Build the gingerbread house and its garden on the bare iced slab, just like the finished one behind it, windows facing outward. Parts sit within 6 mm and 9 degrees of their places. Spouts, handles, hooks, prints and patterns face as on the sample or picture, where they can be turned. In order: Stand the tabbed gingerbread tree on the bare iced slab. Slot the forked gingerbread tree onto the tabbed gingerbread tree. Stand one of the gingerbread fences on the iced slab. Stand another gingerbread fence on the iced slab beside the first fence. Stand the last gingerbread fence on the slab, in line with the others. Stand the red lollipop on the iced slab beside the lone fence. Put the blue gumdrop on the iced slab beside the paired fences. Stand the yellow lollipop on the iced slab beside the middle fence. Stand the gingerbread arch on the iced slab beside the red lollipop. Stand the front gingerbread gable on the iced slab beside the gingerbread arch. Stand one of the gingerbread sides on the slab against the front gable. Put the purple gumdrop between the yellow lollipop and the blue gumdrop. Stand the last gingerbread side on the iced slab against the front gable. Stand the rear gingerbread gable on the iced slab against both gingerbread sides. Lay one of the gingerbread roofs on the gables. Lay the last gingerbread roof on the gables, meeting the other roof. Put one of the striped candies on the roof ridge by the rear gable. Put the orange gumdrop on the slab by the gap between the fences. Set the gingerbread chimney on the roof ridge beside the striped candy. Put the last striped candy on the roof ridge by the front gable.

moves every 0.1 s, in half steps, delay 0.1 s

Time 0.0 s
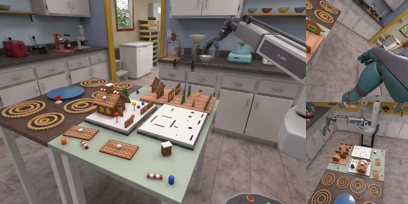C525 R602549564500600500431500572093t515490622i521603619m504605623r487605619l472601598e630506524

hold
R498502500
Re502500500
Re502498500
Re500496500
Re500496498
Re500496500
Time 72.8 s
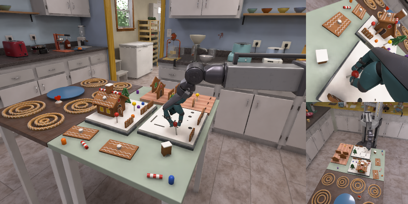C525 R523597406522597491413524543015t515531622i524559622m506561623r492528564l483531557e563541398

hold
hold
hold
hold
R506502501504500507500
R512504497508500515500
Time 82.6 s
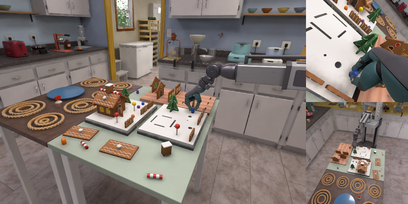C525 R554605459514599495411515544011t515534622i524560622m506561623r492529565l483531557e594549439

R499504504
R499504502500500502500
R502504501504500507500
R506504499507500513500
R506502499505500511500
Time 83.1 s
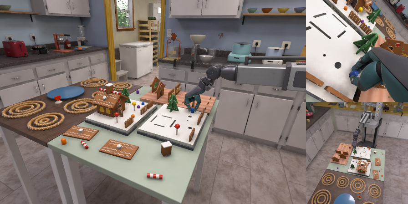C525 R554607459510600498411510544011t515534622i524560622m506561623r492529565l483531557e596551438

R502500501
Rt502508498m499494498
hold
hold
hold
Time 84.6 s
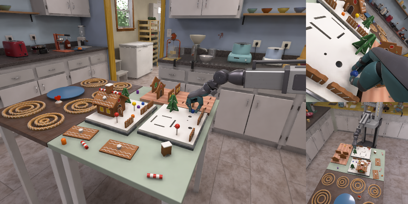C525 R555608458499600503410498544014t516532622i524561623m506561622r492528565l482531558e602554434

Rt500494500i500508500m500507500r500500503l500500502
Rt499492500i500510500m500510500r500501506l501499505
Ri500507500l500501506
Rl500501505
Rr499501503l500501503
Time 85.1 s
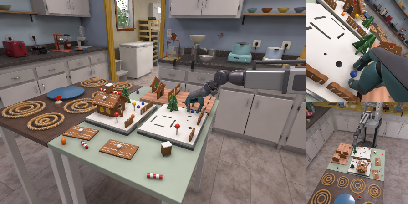C525 R555608458498600503410497544032t515524622i524571624m506571622r492529571l482531563e603555434

R500490502m501500501r499501503l500501507
R501474504t500498500i500502500m501502501r500501503l500501506
R506458517r500501503l500501505
R516448541498500499500r500501503
R523448564
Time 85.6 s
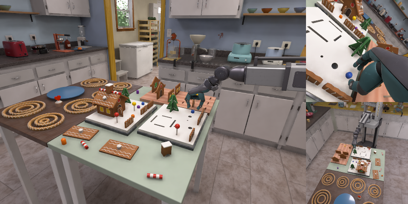C525 R556601460498600503410497544036t515522622i524573623m507573623r492531576l482532569e603551435

R530460581
R533472589
R534480591498500499500
R534486591
R533492589
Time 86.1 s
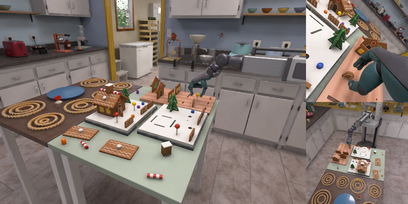C525 R563592482499600501410499544037t515522622i524573623m507573623r492531578l482532570e608542454

R530498583
R527504570498500499500
R521510553
R512514534
R506512517
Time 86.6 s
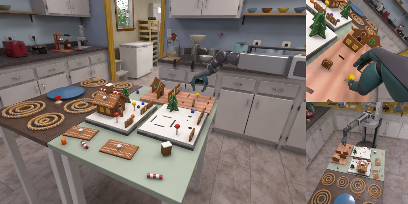C525 R570593500500600500410500544037t515522622i524573623m507573623r492531578l482532570e613542472

R502506508
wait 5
R500500500
hold
hold
hold
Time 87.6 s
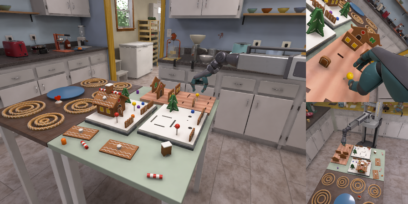C525 R571594501500600500410500544037t515522622i524573623m507573623r492531578l482532570e613543474

R500518500t500501500i500497500m500498500
R500532500t500506499i500495499m500496499r500499498l501500499
R500534500t500502500i500498500m500498500r499500500l500501501
R500528502
R500514502
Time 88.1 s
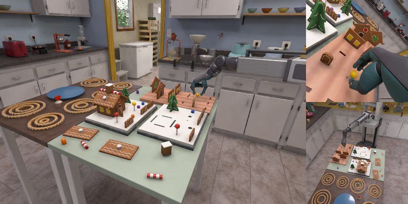C525 R571600501500600500410500544031t515525622i524570623m507571623r491531578l482532570e613547474

R500504502
Rr501500500l501500500
Rt500503500i500494500m500496500
Rt500504500i500493500m500494500
Rt500505500i500492499m500494499
Rt500504500i500492499m500494500
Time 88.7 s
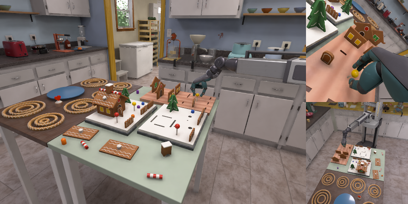C525 R571601501500600500410500544026t515526622i524566623m507568623r492532579l482532570e613549474

Rt500504500m500494500
Rt500504500
Rt500499500i500503501m500494500
Rt500505499i499499500m500498499r500499499
Rt501510497i499496499m499496498r500499496l501499497
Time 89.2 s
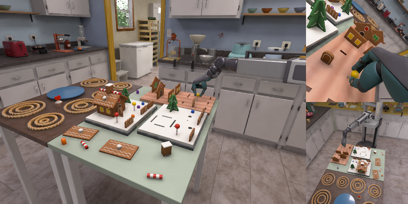C525 R571601501500600500410500544018t515528623i524561623m507561624r492532579l482532570e613549474

Rl502499496
Rt500508497i500497499r500499496
Rr500499496l501499496
Rm500496498r500499496l501499496
Rt500508498r500499496l501499496
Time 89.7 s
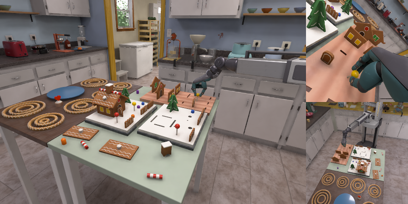C525 R571601501500600500410500544016t515530622i524560622m506561623r492530574l483531566e613549474

Rr500499496l501500496
R500494500r500499496
R500484500r500499496l501500498
R500472502r500499496l500500498
R500460502
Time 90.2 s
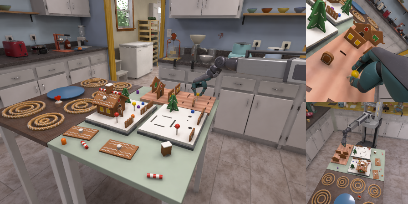C525 R571600501500600500410500544016t515530622i524560622m506561623r492529569l484530560e613548474

R500450498
R496440491500500498500r499501498l501501500
R485440473499500496500
R473450449499500494500
R462466427496500493500r500500497
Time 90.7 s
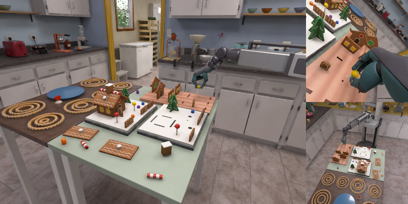C525 R569586499501600500410501544016t515530622i524560622m506561623r492529566l483531558e612536471

R457480416496500491500t501509497i499496499m500495498
R454494410496500491500t501510497m500494498l500500499
R454500408496500491500t501511497i499495499
R454506410496500491500
R454512410496500491500
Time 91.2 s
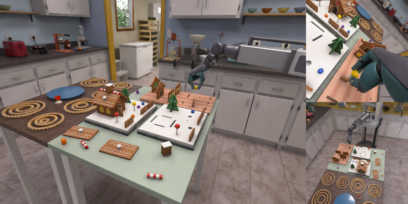C525 R559582476509600497411510544015t515530622i524560622m506561623r492529564l483531557e600530453

R454516412496500491500
R454520410496500491500
R457524414494500491500
R457528416494500493500
R462530425496498493500
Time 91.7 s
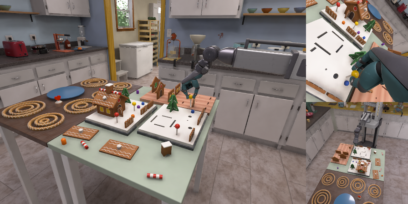C525 R547586452518598494412519544015t515530622i524560622m506561623r492529564l483531557e586532434

R469530438496498493500
R477528456
R486526477498500499500
R496518491
R500508498
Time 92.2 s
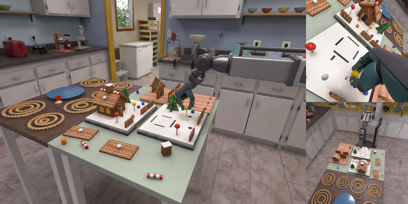C525 R540594437523597492413524543015t515530622i524560622m506561623r492529564l483531557e577538423

hold
hold
hold
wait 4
R508502508
R514504515502500500500
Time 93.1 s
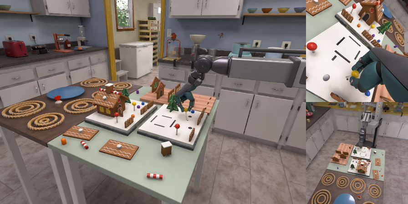C525 R539595436523597491413524543015t515530622i524560622m506561623r492529564l483531557e577539422

R509506512
R503506505
R499506504
hold
R499502504
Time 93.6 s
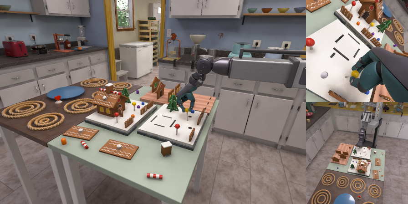C525 R541596438523597492413524543015t515530622i524560622m506561623r492529564l483531557e578540423

R500504502
R504504501501500504500
R508502498504500509500
hold
hold
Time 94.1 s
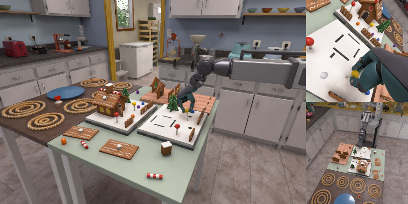C525 R541597438520598493412521543015t515530622i524560622m506561623r492529564l483531557e580541423

hold
hold
R506502501504500507500
R512506497508500515500
R514508497508500517500
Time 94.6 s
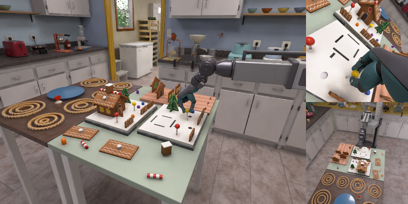C525 R542598437516599496412516544015t515530622i524560622m506561623r492529564l483531557e584543420

R510508498505500513500t500508498i499496499m500495498
R506506499502500508500t500503499i500499499m500498499
R502502501t500499500i500501500m500501500r500500501
Rr500500501
Rt500499500i500501500m500501500r500500499
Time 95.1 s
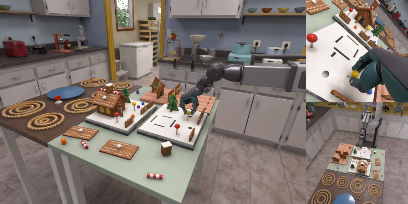C525 R543599437508600499411508544017t515529622i524560622m506562623r492529564l483531557e589545418

Ri500501500m500501500r500500499
Rt500497500i500503500m500503500
Rt500494500i500507501m500508500r500500503l500500503
Rt500493500i500510501m500510500r499501507l500500505
Rr499501505l500501510
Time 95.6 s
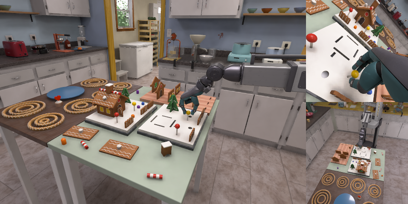C525 R543599437508600499411508544024t515526622i524564623m506566623r492529565l483531557e589545418

Rt500498500i500505500r500500503l500500506
Rr500501503
R500498502r500501503l500500505
R501484504i500501500
R505468511r500501503
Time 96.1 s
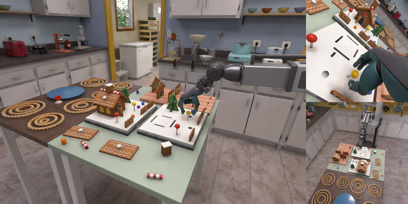C525 R543599437508600499411508544037t515521622i524573623m506574623r492530573l482531566e589545418

R515466538500500502500r500501503l500501502
R526470568501502504500t500502500i500498500m500498500l500502503
R535480586501502504500t500506500i500494500m500494500
R536488592501502504500i500494500
R536494592501500504500t500505500i500495500m500495500
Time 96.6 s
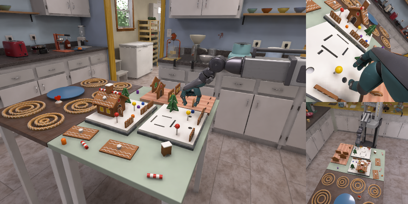C525 R548592449506600499411506545033t515523622i524571623m506572623r492532578l482532570e593539428

R536498592501500506500t500502499m500498499
R536502590501502506500t501507498i499495499m500495498r500499497l501499498
R535506588501502504500t500501500i500499500m500499500r499500500l501500500
R530510575500502502500t500502500i500498500m500498500r500500499
R525512560500502502500t499498501i500502500m500501501r500500501
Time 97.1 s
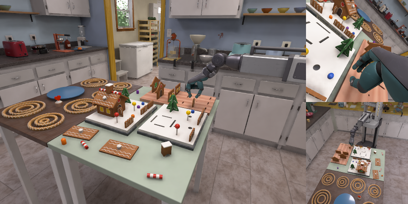C525 R557592473502600500411502546019t516531621i523564623m506565622r492531577l482532569e602540448

R516514539500500502500l500500501
R510516524500500502500
R505510511m500501500
hold
hold
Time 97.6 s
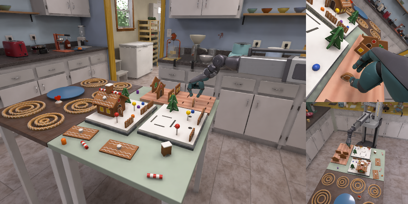C525 R561595482500600500411500546022t515529622i523566623m506566623r492531578l482532571e606544456

hold
hold
hold
R500500500
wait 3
R499514502500498500500t500502500i500499500m500497500
R499528502t500503499i500501500m500499499
R500536502t501508498i500498500m500497499r500499497l501500498
